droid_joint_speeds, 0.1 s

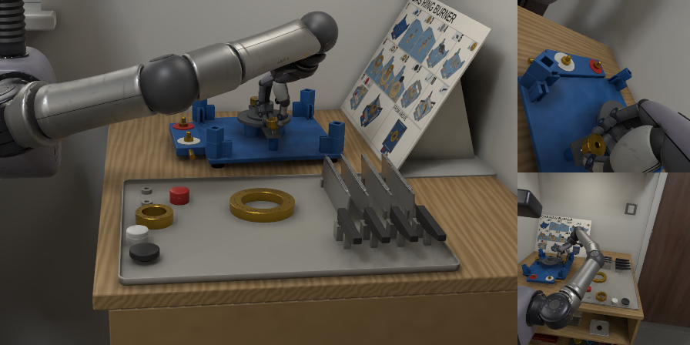R joints 109 26 81 61 -38 -93 -82, 516 -33 78, 1 1 -100, -50 87 0, 18, tips 12 23 104, 20 55 105, 5 54 105, -9 36 47. Torso joints 613. Base. Camera 290 -1520 549, 12 93 -36, 99 -13 2

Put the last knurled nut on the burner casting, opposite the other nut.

[-0.01, 0.01, -0.01, 0.03, 0.00, 0.02, 0.00, 0.96, 0.000, 0.000, 0.000, 0.000, 0.000, 0.000, 0.000, 0.000, 0.000, 0.000, 0.000, 0.000, 0.000, 0.000, 0.000, 0.00]
